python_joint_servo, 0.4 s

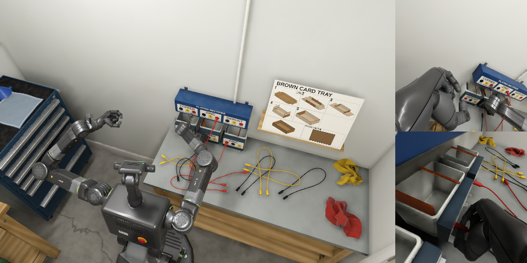R joints 105 6 -110 60 -111 92 -29, 672 -108 41, 39 8 -92, 4 -100 -7, 0, tips 18 36 106, 18 57 108, 6 45 62, -10 43 56, -22 42 51. L joints 142 88 -92 123 -78 54 -93, 427 261 373, 31 -85 -42, -94 -34 0, 10, tips 17 -29 107, 18 -65 108, 6 -43 74, -10 -40 66, -21 -39 60. Torso joints 196. Base. Camera -362 -449 1602, 56 20 -81, 32 -95 -1
right.servo_j([1.839, 0.104, -1.917, 1.045, -1.933, 1.602, -0.509])
right.gripper.move(0.000)
right.move_thumb(0.018, 0.036, 0.106)
right.move_index(0.018, 0.057, 0.108)
right.move_middle(0.006, 0.045, 0.062)
right.move_ring(-0.010, 0.043, 0.056)
right.move_little(-0.022, 0.042, 0.051)
left.servo_j([2.479, 1.540, -1.603, 2.144, -1.355, 0.951, -1.620])
left.gripper.move(0.010)
left.move_thumb(0.017, -0.029, 0.107)
left.move_index(0.018, -0.065, 0.108)
left.move_middle(0.006, -0.043, 0.074)
left.move_ring(-0.010, -0.040, 0.066)
left.move_little(-0.021, -0.039, 0.060)
torso.move(0.196)
base.move(0.000, 0.000, 0.000)

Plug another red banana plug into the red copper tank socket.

right.servo_j([1.829, 0.082, -1.918, 0.980, -1.940, 1.581, -0.543])
right.move_thumb(0.022, 0.058, 0.091)
right.move_index(0.023, 0.036, 0.092)
right.move_little(-0.021, 0.042, 0.051)
left.servo_j([2.477, 1.538, -1.604, 2.141, -1.355, 0.949, -1.621])
left.move_index(0.018, -0.064, 0.108)
left.move_middle(0.006, -0.044, 0.074)
left.move_ring(-0.010, -0.040, 0.065)
left.move_little(-0.021, -0.039, 0.059)
